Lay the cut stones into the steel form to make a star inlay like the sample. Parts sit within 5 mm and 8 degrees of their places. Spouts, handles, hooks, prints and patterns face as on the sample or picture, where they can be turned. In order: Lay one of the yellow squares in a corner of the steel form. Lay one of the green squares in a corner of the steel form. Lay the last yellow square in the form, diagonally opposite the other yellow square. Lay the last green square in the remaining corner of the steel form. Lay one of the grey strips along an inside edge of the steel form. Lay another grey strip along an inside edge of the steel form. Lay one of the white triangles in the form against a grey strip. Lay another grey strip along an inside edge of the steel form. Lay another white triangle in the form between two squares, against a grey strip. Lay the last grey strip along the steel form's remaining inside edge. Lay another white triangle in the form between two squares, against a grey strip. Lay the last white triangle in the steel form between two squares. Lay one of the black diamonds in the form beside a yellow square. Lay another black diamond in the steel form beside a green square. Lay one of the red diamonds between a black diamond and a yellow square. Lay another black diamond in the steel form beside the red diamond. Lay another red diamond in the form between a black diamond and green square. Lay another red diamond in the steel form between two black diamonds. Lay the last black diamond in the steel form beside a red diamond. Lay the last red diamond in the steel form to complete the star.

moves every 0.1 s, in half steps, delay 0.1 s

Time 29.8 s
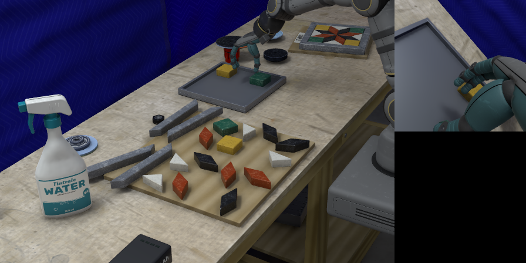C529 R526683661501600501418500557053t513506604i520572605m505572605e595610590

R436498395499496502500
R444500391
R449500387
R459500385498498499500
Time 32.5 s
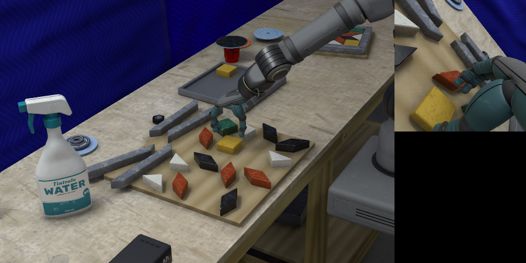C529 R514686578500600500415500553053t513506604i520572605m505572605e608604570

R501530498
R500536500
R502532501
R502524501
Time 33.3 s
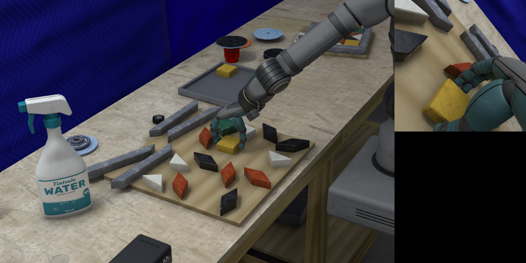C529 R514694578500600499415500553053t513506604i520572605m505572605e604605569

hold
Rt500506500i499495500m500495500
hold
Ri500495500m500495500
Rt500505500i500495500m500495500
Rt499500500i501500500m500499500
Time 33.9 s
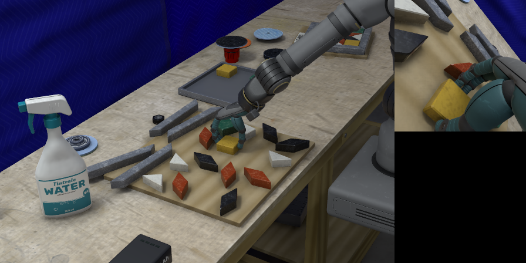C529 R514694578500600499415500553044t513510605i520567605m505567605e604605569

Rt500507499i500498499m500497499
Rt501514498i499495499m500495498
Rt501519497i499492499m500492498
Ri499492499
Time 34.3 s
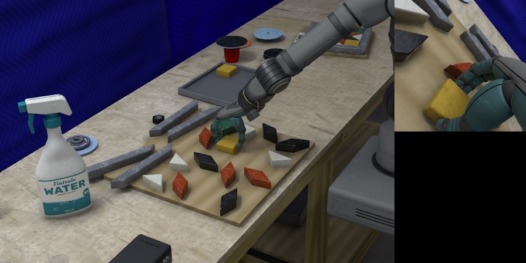C529 R514694578500600499415500553042t513512604i520567605m506567605e604605569

Rt501518497i499490499m500490498
R500494503
R502484501
R502474501
R500464503
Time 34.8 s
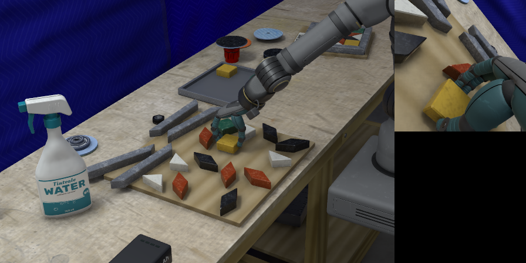C529 R514692578500600500415500553041t513512604i520566605m506566605e605604569

R494460511
R484460525
R474466548
R471472573500502500500
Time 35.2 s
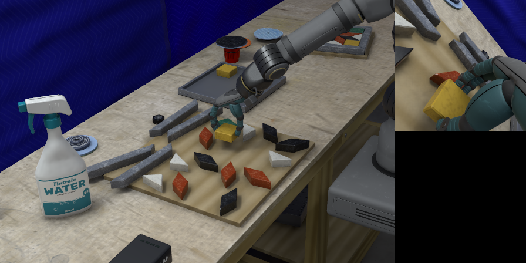C529 R511685582500600499415500553041t513512604i520566605m506566605e606604570

R473482597
R480490617
R488496626502502501500
R499498632502504501500
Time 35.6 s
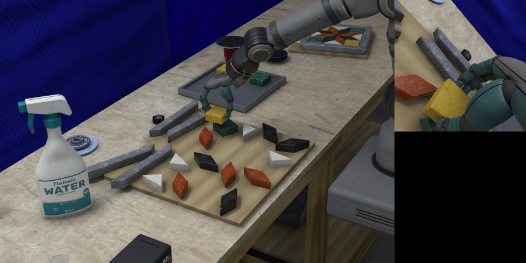C529 R507682602500600499416500554041t513512604i520566605m506566605e601605572

R509498632
R519500629
R528502626500502500500
R538508623500504500500
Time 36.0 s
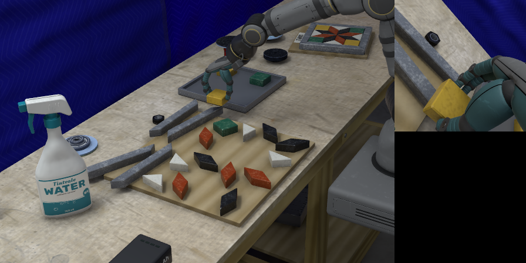C529 R510683626500600499417500556041t513512604i520566605m506566605e597607577

R547514615
R549518599502502501500
R549518574503502500500
R545514551
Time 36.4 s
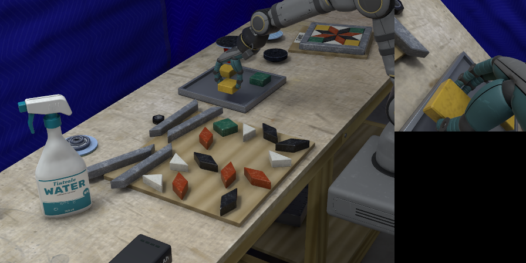C529 R519686645500600500418500558041t513512604i520566605m506566605e596608584

R533510529
R518504513500502500500
Rt502519497m499491498
hold
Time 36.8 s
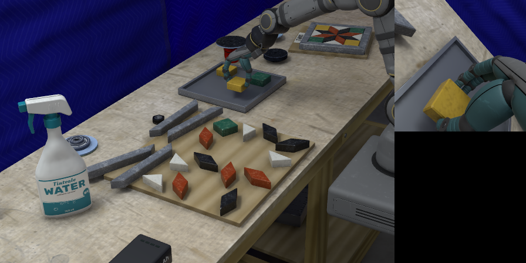C529 R523687648500600500419500558041t513512604i520566605m506566605e597608585

hold
R500506500
R501514498497500500500
R501522498
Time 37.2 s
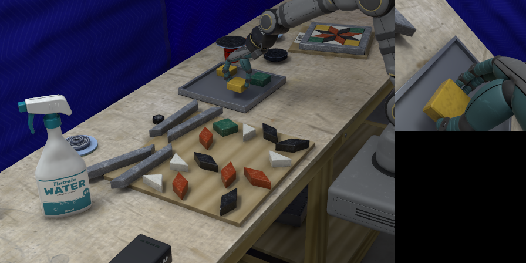C529 R523688648500600500419500559041t513512604i520566605m505566605e597608585

R500524500e489504504
R500522500e488504503
R500520500e490504503
R502516501499500502500e495504504
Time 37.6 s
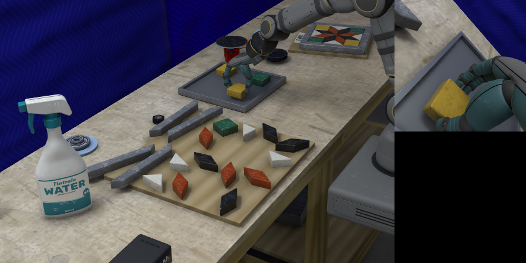C529 R523693648500600499419500558041t513512604i520566605m505566605e595609586

R500510503
R500504503
hold
R500500500
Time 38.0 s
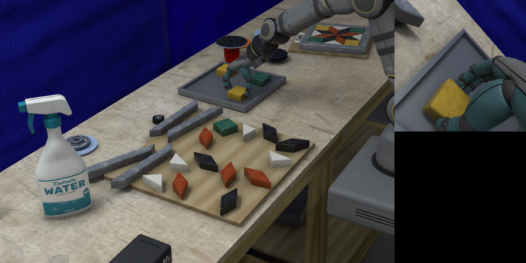C529 R523694648499600498419500558041t513512604i520566605m505566605e594609587

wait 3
Rt501514498i500493499m500493499
R500500500t500505500i500498500m500498500
R500502500t500499500i500501500m500501500
Rt500499500i500501500m500501500
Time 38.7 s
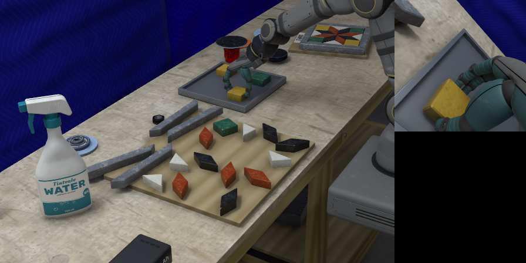C529 R523694648499600498419500558044t513511605i520567605m505567605e594609587

Rt500499500i500502500m500502500
R502494501t500498500i500502500m500502500
R502482501t500495500i500505500m500505500
R497470500t500496500i500504500m500504500
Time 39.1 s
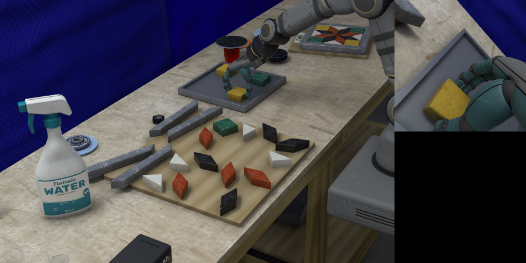C529 R523693648499600498419500558049t513508605i520570605m505570605e595609586

R482460497500502500500
R463454490500506500500
R441456476501512498500
R425466459501518498500
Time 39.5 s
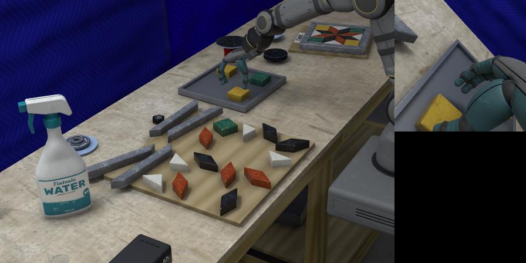C529 R517685646499600498421500561054t513506605i520573605m505572605e593609583

R418482436501522498500
R421492419502524501500t499500500
R440496400502526501500
R465500387500528500500
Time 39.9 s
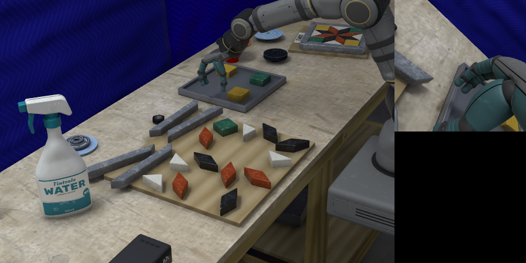C529 R503683632500600499431500572054t513506605i520573605m505573605e586611575

R497502380500528500500
R522506384500526500500
R538510399500524500500
R545512416500520500500
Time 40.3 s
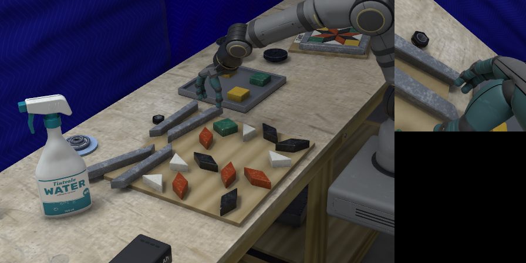C529 R505684610500600500444500583054t512506605i520573605m505573605e591610563

R542512437500514500500
R535508456500508500500
R520506477
R509502492
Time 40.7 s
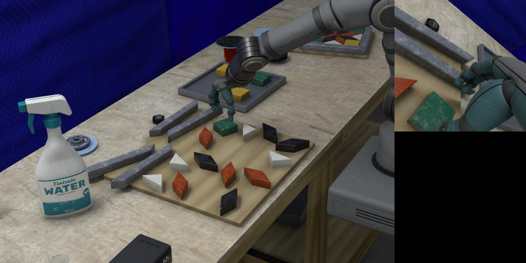C529 R512686601499600500450499587054t512506605i520573605m505573605e597607561

hold
hold
hold
R500514500498502499500e488506486
R500528500
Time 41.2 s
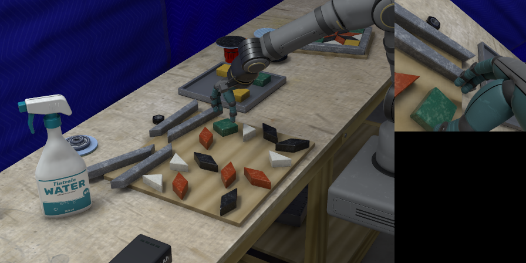C529 R512686600500600500450500587054t512506605i520573605m505573605e597607561

R500536500
R502532501
R500524503
R500516503
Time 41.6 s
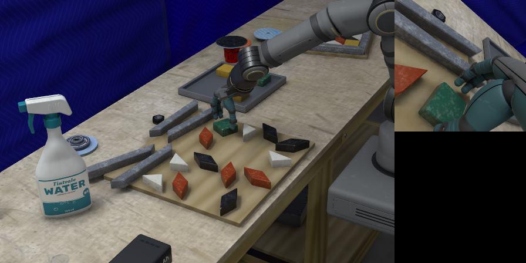C529 R512692600500600500451500587054t512506605i520573605m505573605e594609558

R499508502
hold
hold
hold
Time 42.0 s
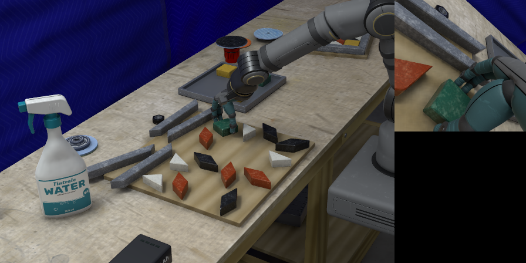C529 R512694600500600500451500587054t512506605i520573605m505573605e593609558

Rt500504500i500495500m500495500
hold
Rt500504500i500495500m500495500
Rt500504500i500495500m500495500
Rt500504500i500495500m500495500
Rt500499500i500498500m500499500
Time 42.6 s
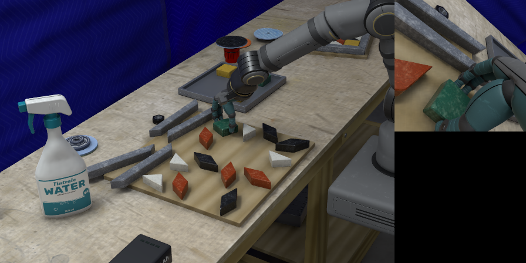C529 R512694600500600500451500587044t512509605i520566605m505566606e593609558

Rt501506499i500498500m500498499
Rt501514498i499495499m500495498
Rt501520497i499493499m500492498
Rt501518498i499492499
Rt501519497i499490499m500490498
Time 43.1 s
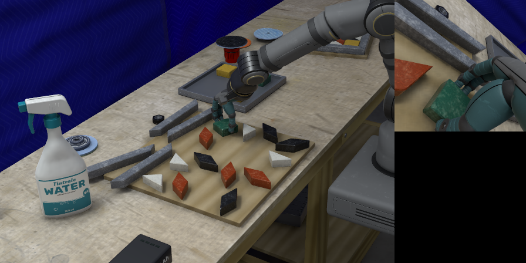C529 R512694600500600500451500587042t513512604i520566605m505566605e593609558

Rt501518497
R502494501
R502484501
R500474503
R500466503
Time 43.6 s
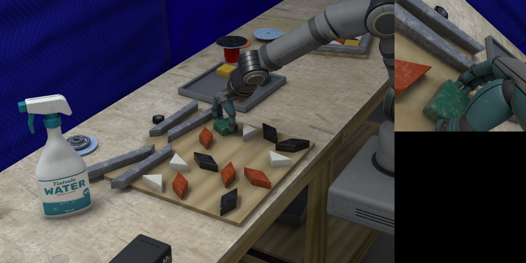C529 R512691600500600500451500587041t513511604i520565605m505565605e594609559

R497462510500498500500
R490460523500496500500
R482464544500492500500
R475474566500488500500
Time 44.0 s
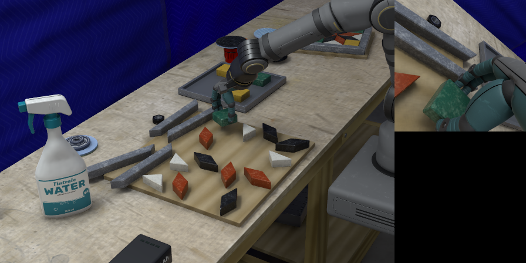C529 R511685602500600500449500586041t513511604i520565605m505565605e596608561

R473482587500486500500
R472490601500482500500
R474496608500480500500
R476498612502480501500
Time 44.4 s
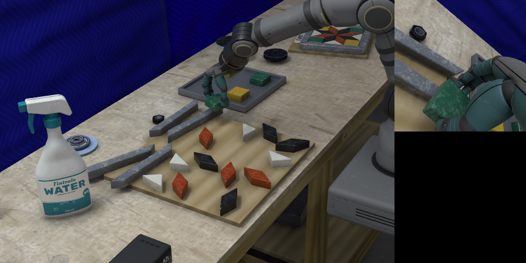C529 R506682618501600500441501581041t513511604i520565605m505565605e589610567

R478500613502480501500
R481500613502480501500
R482504614499478502500
R485508614499478502500
